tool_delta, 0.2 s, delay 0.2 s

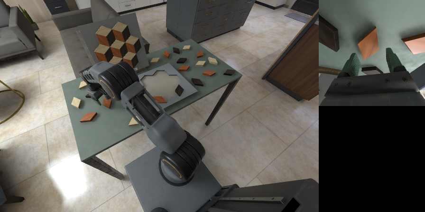R -349 639 505, -1 100 0, -49 0 -87, 68. Base. Camera 1530, 0 82 57, 100 0 0

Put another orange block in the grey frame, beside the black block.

R507494508
